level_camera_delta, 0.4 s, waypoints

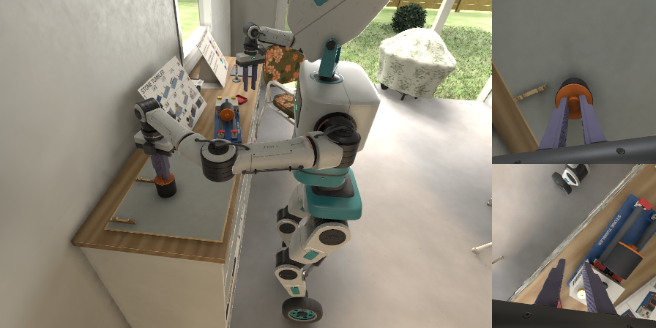R 30 573 1271, 0 100 0, -87 0 -49, 32. L -278 659 720, 0 100 1, 93 0 -36, 20. Base. Camera 750, 1 64 77, 100 -2 0

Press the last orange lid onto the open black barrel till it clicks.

R499499500 L500493500500500500480 B500500500
